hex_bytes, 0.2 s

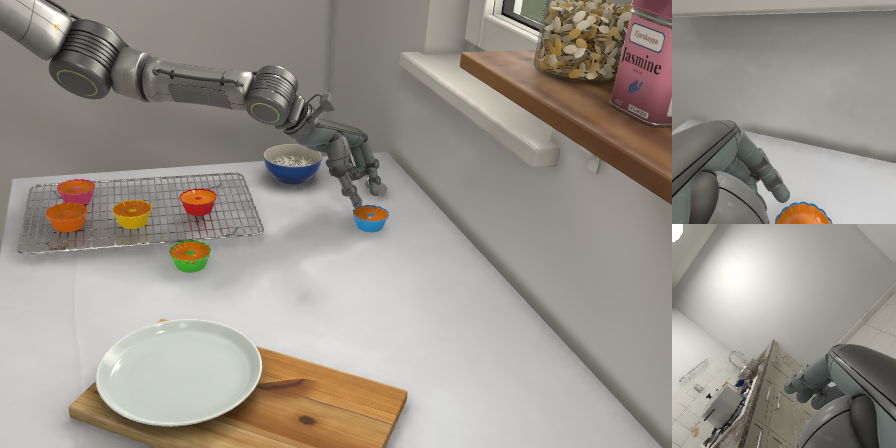R -632 299 155, 99 7 -13, -12 -1 -99, 114, tips 18 -13 147, 25 124 148, 5 125 149, -15 125 145, -33 123 122. L 82 565 1181, 41 87 -28, -57 1 -82, 22, tips 18 -28 148, 18 -84 149, 8 -52 89, -12 -48 79, -25 -47 71. Camera 629, 3 47 88, 100 -5 0

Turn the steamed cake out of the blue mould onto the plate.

8008008008008008000008008008008008008008008008008008008008008008007968207AF89296577AAD57FF85A8008007A3801800800800800800800800800800
